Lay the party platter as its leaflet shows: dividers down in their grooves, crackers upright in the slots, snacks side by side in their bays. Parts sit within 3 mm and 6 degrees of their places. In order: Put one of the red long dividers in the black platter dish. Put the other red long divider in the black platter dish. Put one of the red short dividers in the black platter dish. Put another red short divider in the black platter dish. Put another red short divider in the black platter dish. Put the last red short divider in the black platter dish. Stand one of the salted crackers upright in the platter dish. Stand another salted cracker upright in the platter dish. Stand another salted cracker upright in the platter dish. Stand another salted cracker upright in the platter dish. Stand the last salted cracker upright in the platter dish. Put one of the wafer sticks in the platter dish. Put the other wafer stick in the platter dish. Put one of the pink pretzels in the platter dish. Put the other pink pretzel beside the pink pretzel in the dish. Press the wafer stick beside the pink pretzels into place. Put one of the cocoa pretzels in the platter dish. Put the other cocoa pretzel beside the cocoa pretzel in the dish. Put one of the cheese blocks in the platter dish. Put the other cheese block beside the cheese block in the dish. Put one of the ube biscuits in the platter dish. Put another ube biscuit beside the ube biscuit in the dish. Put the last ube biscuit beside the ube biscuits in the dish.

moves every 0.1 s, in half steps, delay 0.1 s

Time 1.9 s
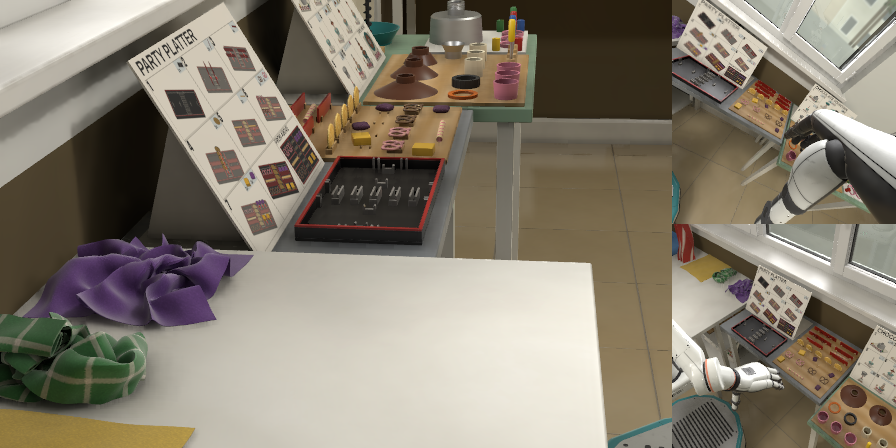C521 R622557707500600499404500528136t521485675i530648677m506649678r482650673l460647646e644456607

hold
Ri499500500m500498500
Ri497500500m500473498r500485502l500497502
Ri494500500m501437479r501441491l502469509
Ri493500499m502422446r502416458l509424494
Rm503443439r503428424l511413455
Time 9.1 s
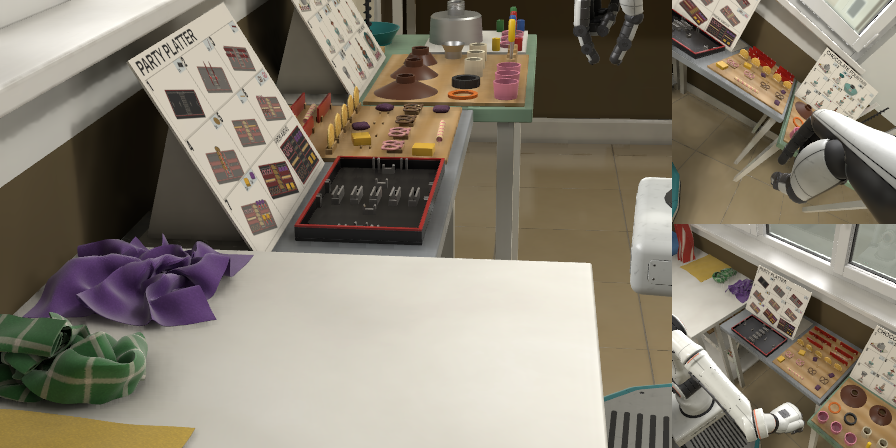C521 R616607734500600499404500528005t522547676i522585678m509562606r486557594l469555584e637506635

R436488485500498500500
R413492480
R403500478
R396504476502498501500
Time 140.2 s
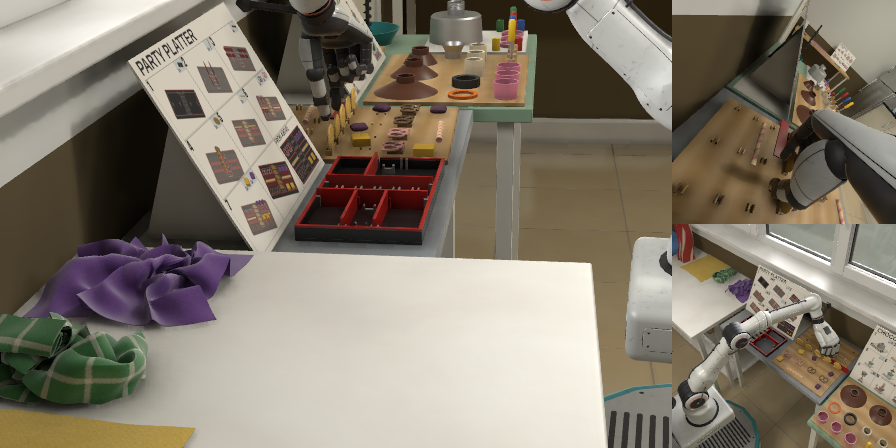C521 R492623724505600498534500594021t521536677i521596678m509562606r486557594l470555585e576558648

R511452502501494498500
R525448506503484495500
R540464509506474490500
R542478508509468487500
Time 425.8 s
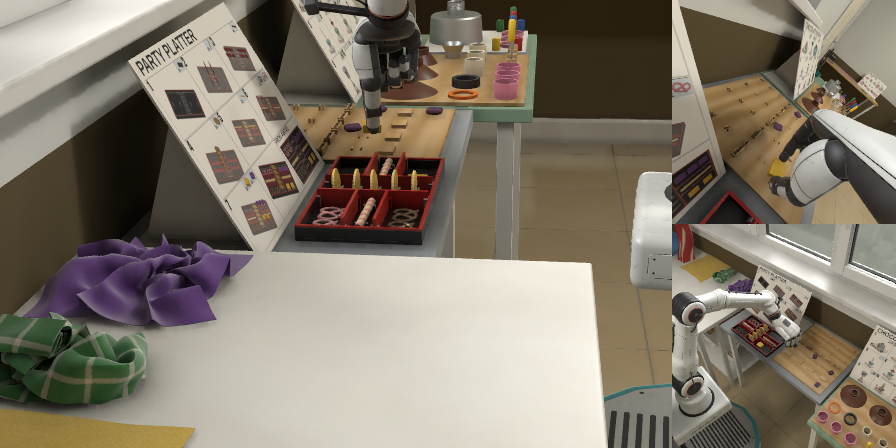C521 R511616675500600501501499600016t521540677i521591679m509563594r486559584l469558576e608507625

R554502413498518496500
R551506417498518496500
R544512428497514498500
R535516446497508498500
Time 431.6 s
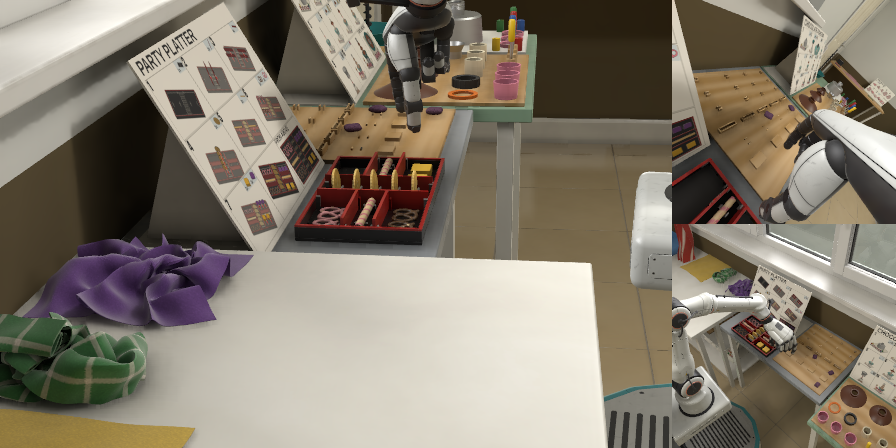C521 R523614677503600499487501599067t522504677i521622678m509562606r486557594l470556585e621503624

R488508607502464504500t500510500i500489489
R487506608502464504500t500509498i501488481
R486508607502466504500t500510493i502489482
R485508609504466505500t500510486i502490489
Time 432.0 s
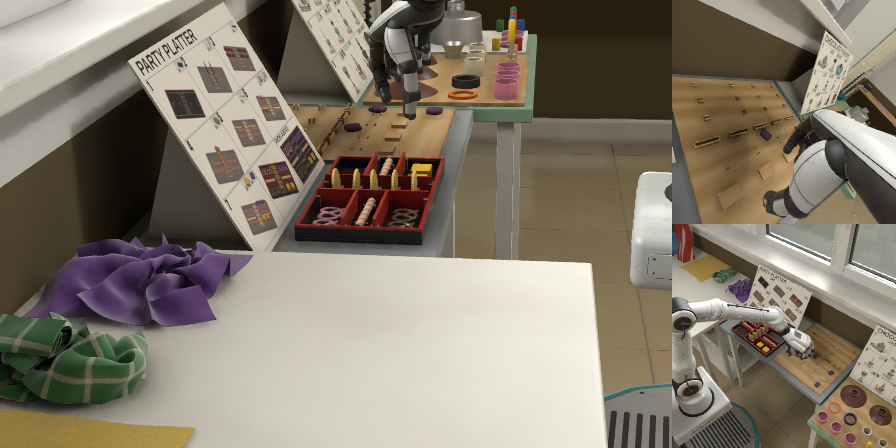C521 R520616700503600499461502592045t522517677i522606667m509562606r486557594l470556585e618504629

R488506599504470505500t501509484i501495497
R490504589504474505500t500504490i500497499
R491504584502476504500t501507491i500497500
R491506584502476504500t502510495
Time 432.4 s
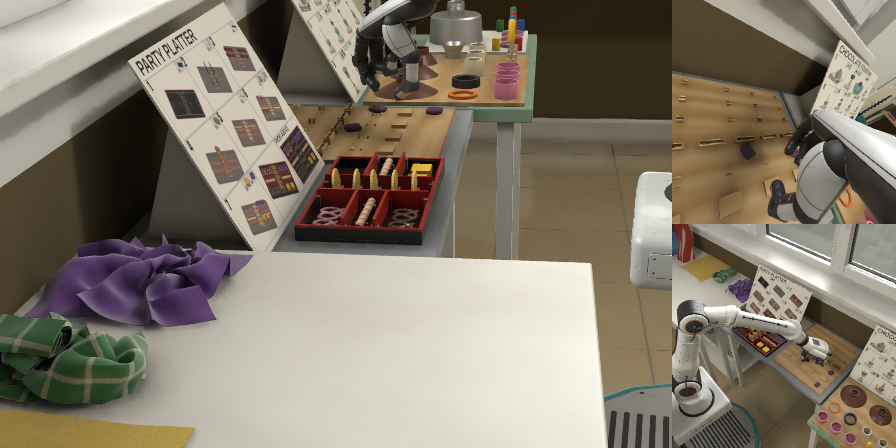C521 R517618721502600499440502580029t523530660i524597657m509562606r486557594l470556585e612507639

R492508583502478504500t500502501i501497499m500500499r500500499l501500499
R494508572502482504500t500497499i500499500m500499500l501500500
R494508558502486504500t500499498i500499500
R497504534503492502500
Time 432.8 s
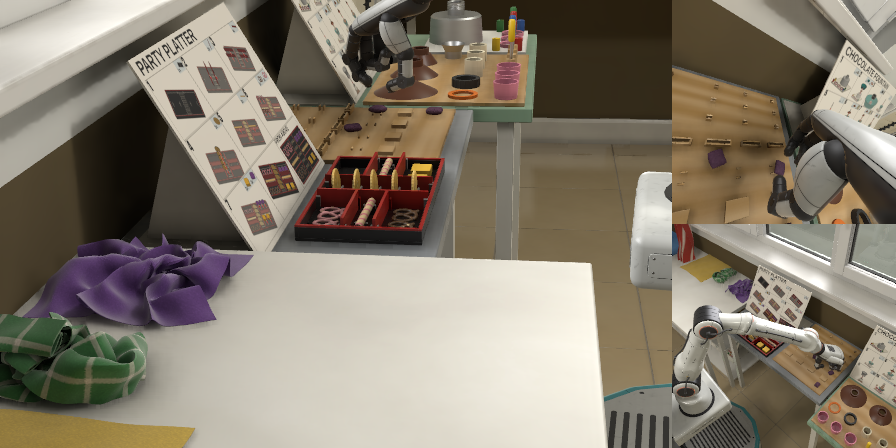C521 R515621737501600498427502569023t523534658i524594656m509562605r486557594l470556584e606513651

Rt501503498
R502498501t500503499i500498499
Rt501508498i501494498m500501497r500500497l500500498
Rt500501500i500499500m500501500r500500501l500500501
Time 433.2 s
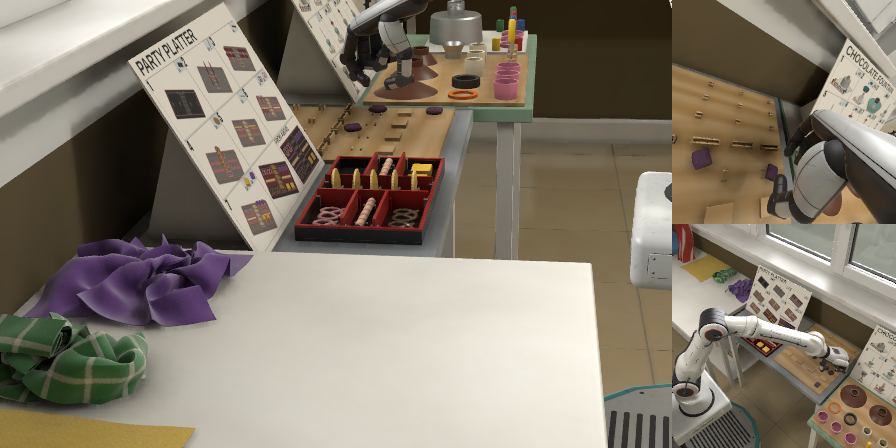C521 R514621742501600499425501566020t524536654i524594656m509561606r486557594l470556584e605514654

Rt500504499i500497499m500500498r500500499l500500499
Rt500499501i499503501m500500502r500500502l500500501
Rt500500501
R501500498r500500501
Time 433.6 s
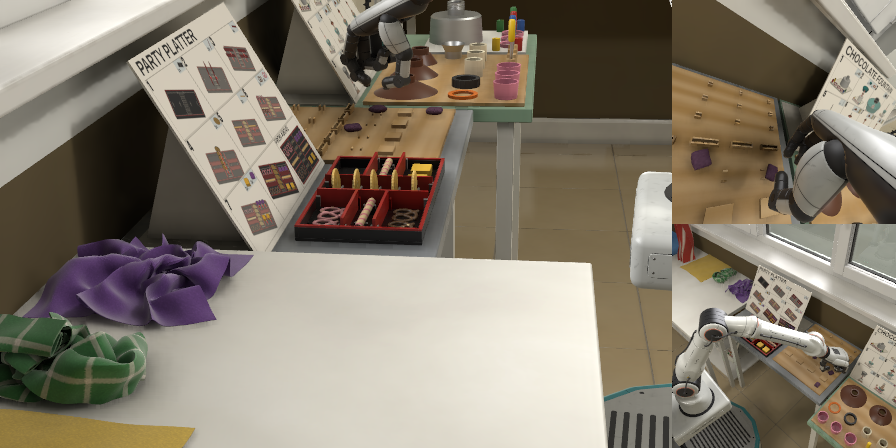C521 R514622742501600500425501566015t524540654i524592656m509562604r486557593l470556584e605514654

R503514499
R503532499
R503542499
R503540499
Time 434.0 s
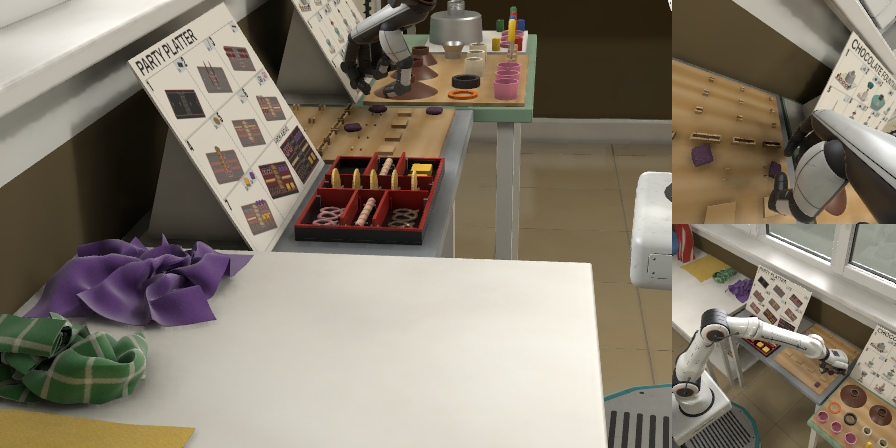C521 R514627742501600500425501566017t524539655i524593656m509562605r486557594l469556584e604515655

R503530499
R503522499
R501510498
hold
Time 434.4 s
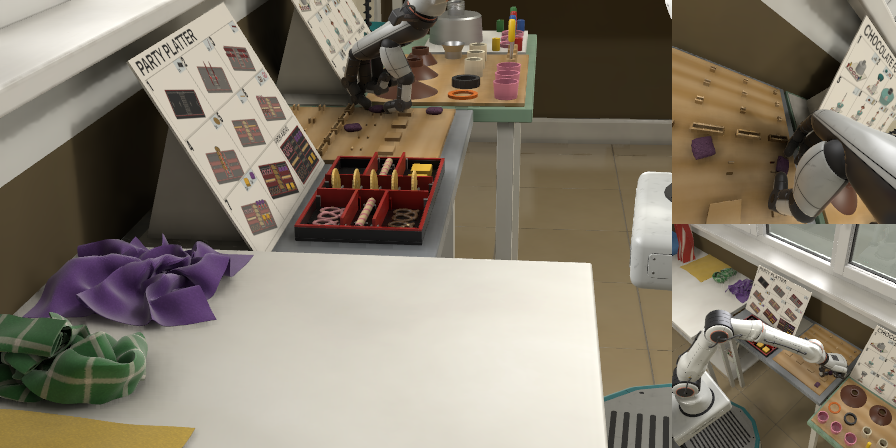C521 R514633742501600500425501566017t524540654i524593656m509562605r486557594l469556584e602517657

hold
hold
Rt501506500i501495500
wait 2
Rt500499500i499500500
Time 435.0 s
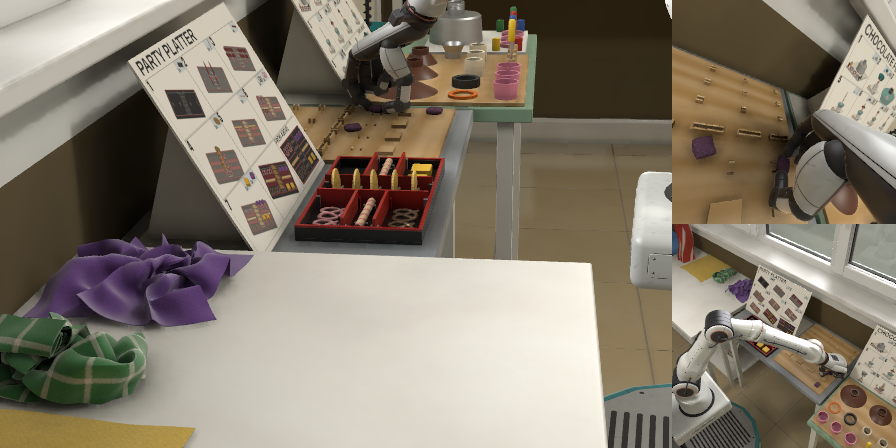C521 R514633742501600500425501566012t524543655i525590656m509562605r486557594l469556584e602517657

Rt500500499i500499499m500500497r500501497l501500498
Rm500500496r500500496l501501497
R501498498i500498499m500500495r500500496l501500496
Rt500501500m500500496r500501496l500501497
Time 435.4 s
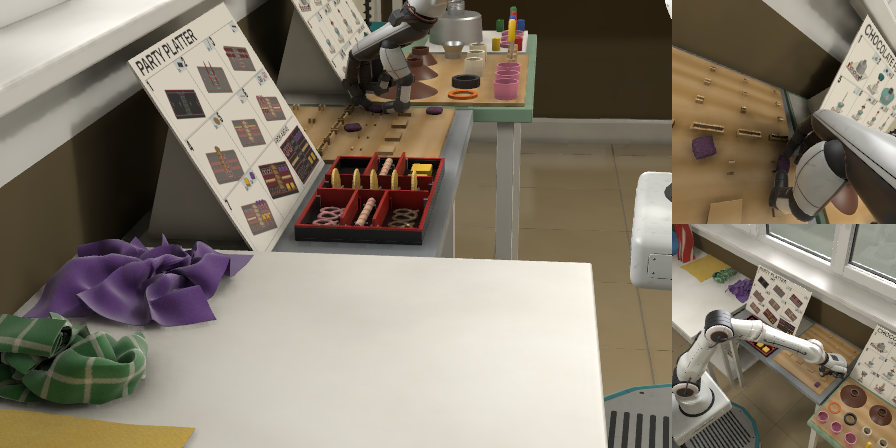C521 R514633742501600500425501566012t524543654i525590656m509562603r486557592l470556583e602517657

hold
R501496498m500500498
hold
R503494499t500502500l501500499
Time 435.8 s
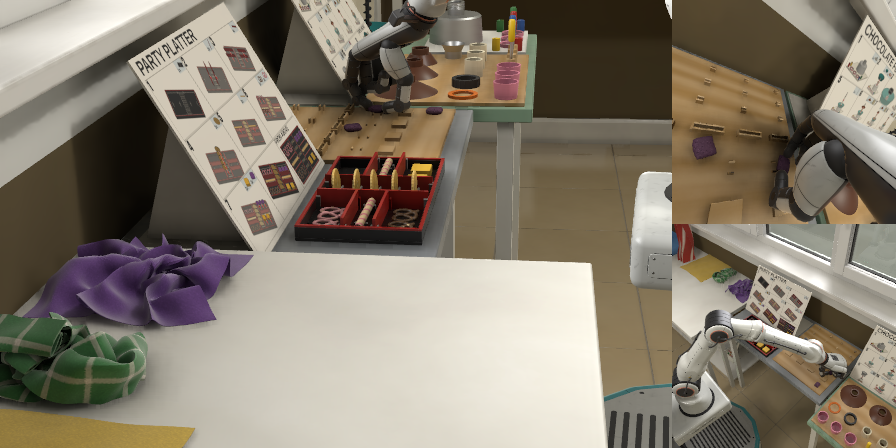C521 R514633742501600500425501566012t524542654i525590656m509562599r486558588l470557580e602517657

Ri500499500
hold
R500496500i500499500
R500494500
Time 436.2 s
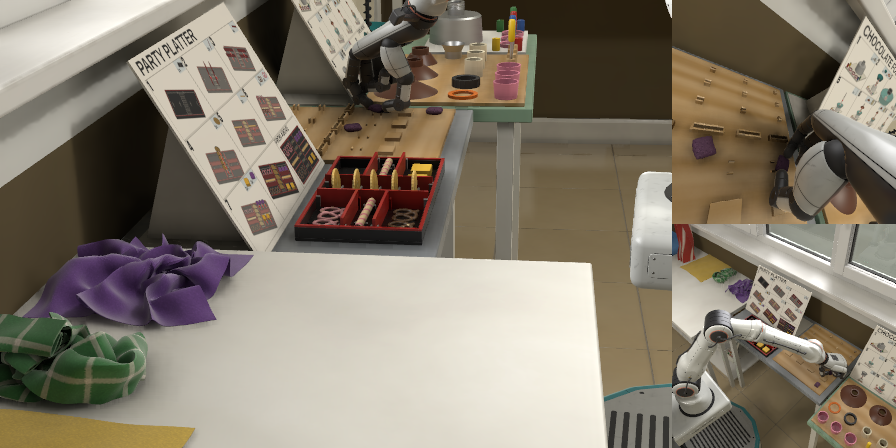C521 R515632742500600500425501566011t524544654i525589656m509562598r486558588l470557579e603517657

R500490496
R500480493i500498500
R500474478497506501500
R495478452494516498500t500502499
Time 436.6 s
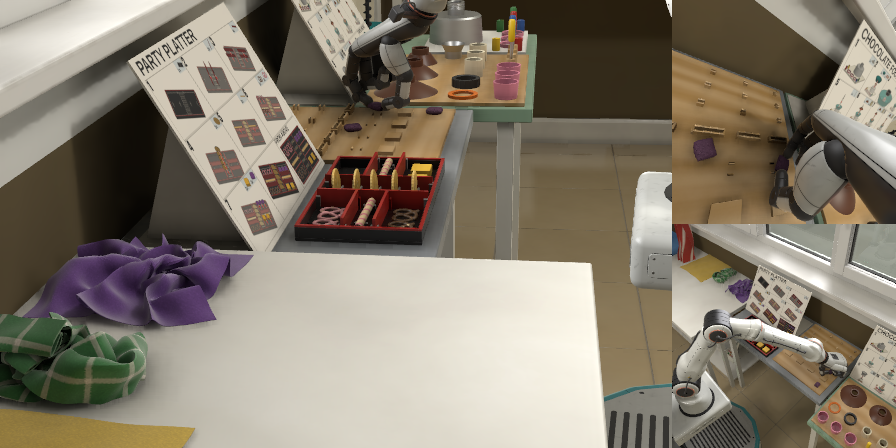C521 R514630741500600500425501566010t524544655i525589656m509562598r486558588l470557579e603516656

R491486430494524498500
R489492421494528498500
R490494420492528497500t501502499
R489494414491530496500
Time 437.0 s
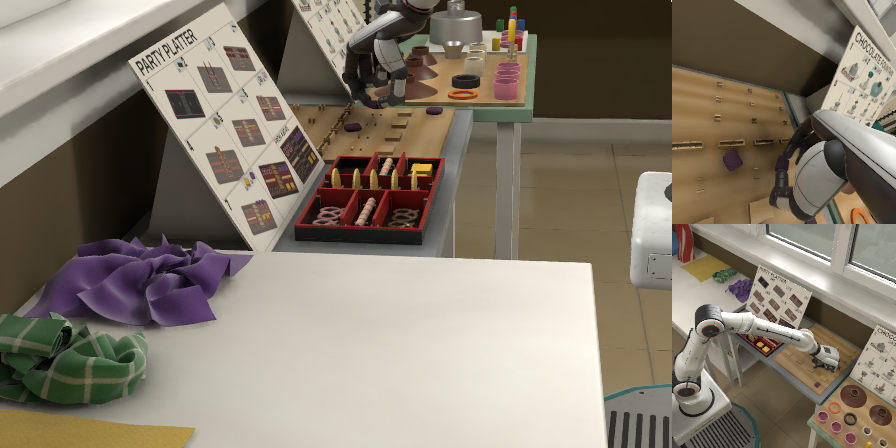C521 R513627728500600495437504578010t524544654i525588656m509562598r486558588l470557579e605512648

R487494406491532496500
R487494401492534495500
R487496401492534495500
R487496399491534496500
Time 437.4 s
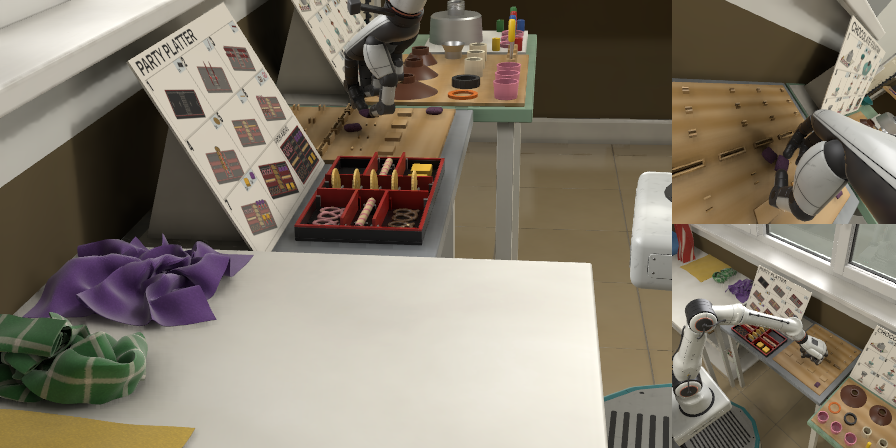C521 R510626709500599489458510590010t525544654i525588656m509562598r486558588l470557579e605509639

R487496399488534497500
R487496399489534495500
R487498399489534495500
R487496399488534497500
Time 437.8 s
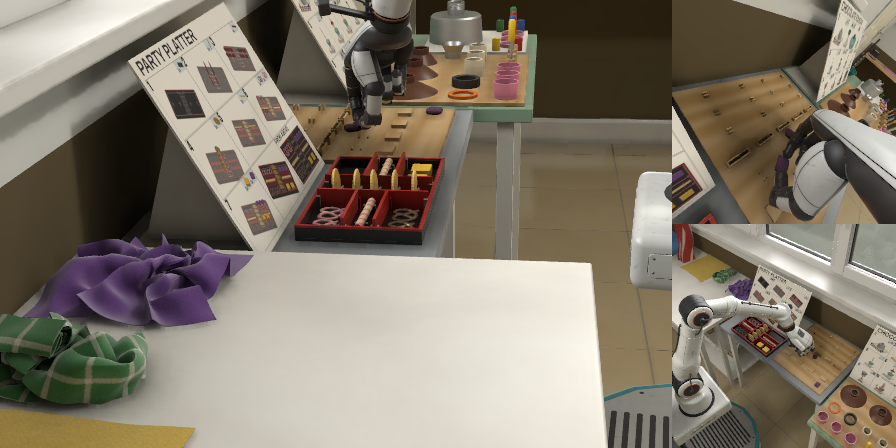C521 R507625687498599484484516597010t525544654i525588656m509562598r486558588l470557579e604509633

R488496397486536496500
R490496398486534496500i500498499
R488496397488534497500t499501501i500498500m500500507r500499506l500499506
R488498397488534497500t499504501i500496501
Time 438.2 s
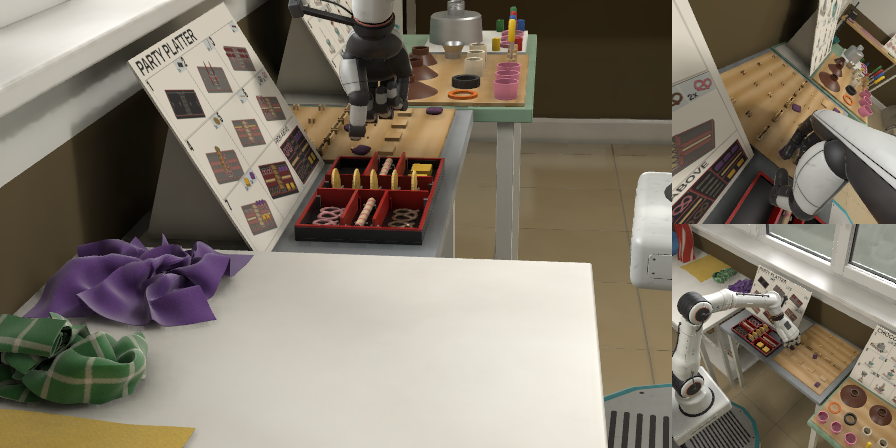C521 R503624665494597478510522597008t525546654i525587656m509562598r486558588l470557579e601509628

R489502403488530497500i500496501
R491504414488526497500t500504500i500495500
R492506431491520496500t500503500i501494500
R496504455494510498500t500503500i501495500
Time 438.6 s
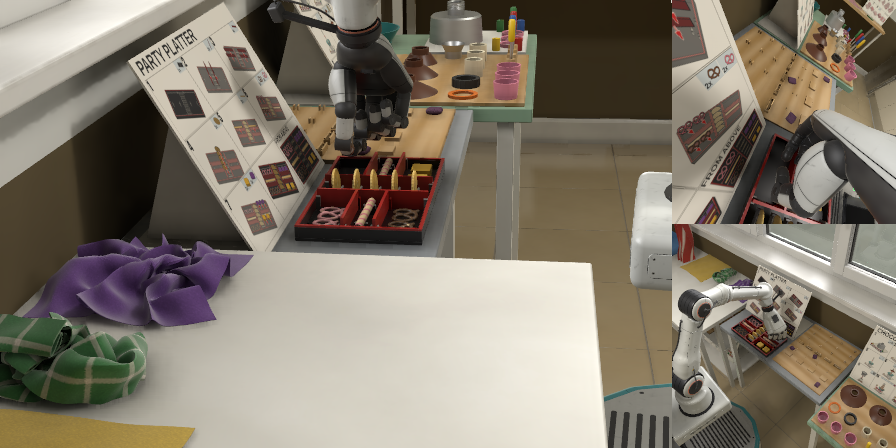C521 R501624644489596474533528590002t524549655i525583657m509562605r486557593l470556585e596511623

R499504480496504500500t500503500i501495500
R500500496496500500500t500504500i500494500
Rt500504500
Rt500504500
